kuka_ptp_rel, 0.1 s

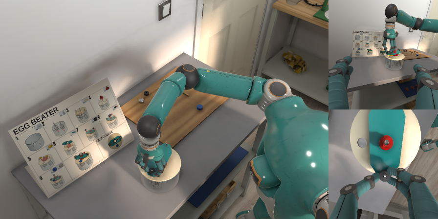R joints 106 47 -71 85 -83 95 89, 527 -89 138, 0 0 -100, -89 45 0, 13, tips 0 -15 144, 12 16 146, -12 15 146. L joints 24 41 18 117 -69 66 -135, 453 196 198, 36 -93 -7, -93 -37 0, 126, tips 0 75 145, 12 -74 147, -12 -74 147. Torso joints 448. Base. Camera 574 609 1170, -9 -69 -72, -99 14 0

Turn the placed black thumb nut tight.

R: PTP_REL {A1 0.00, A2 -0.02, A3 -0.07, A4 -0.09, A5 -0.01, A6 -0.10, A7 2.10}
R: GRIP(0.5)
R: SET_thumb({thumb_x 0.0, thumb_y 3.3, thumb_z -2.7})
R: SET_index({index_x 0.0, index_y -2.3, index_z -1.7})
R: SET_middle({middle_x 0.0, middle_y -2.4, middle_z -1.7})
